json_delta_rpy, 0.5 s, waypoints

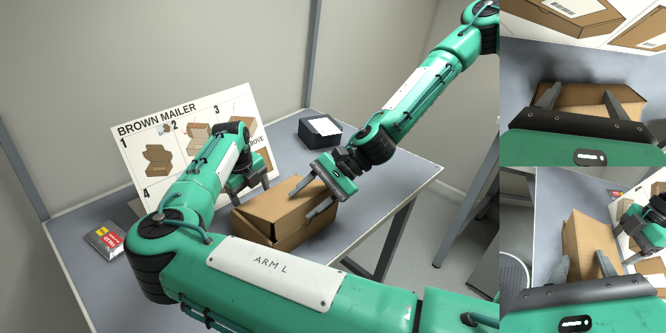R 529 7 114, 32 67 -67, 91 -1 42, 54. L 667 40 55, -11 -26 -96, -1 -97 26, 84. Base. Camera 164 476 646, 62 -52 -59, -64 -76 0

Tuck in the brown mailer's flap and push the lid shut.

{"right": {"position": {"x": -9.9, "y": -0.9, "z": -13.6}, "rotation": {"roll": -0.3, "pitch": 7.8, "yaw": 0.0}, "grip": 0.57}, "left": {"position": {"x": 0.0, "y": 0.3, "z": 0.1}, "rotation": {"roll": -0.3, "pitch": 0.1, "yaw": 0.2}}, "base": {"forward": 0.0, "left": -0.1, "turn_left": 0.0}}
